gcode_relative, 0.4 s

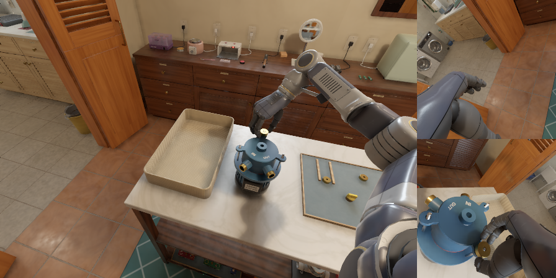R 533 -289 204, 0 1 -100, -14 99 0, 31, tips 15 24 124, 24 70 125, 6 69 125, -10 41 64, -22 40 58. L 379 442 307, 0 0 -100, -94 -35 0, 96, tips 15 12 123, 21 -106 124, 4 -106 125, -13 -107 122, -28 -104 102. Base. Head -12 45. Camera 98 0 644, 70 -15 -70, -21 -98 1

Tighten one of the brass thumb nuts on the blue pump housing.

T1 G91 G1 X-1.0 Y0.6 Z0.2 A0.2 B0.2 C0.6 S25.3
T1 M100 (thumb) 0.6 3.4 0.0
T1 M100 (index) -0.6 -4.6 0.0
T1 M100 (middle) 0.0 -5.1 0.0
T1 M100 (ring) 0.0 -1.0 2.2
T1 M100 (little) 1.0 -1.1 1.7
T2 G91 G1 X-0.6 Y-0.1 Z0.2
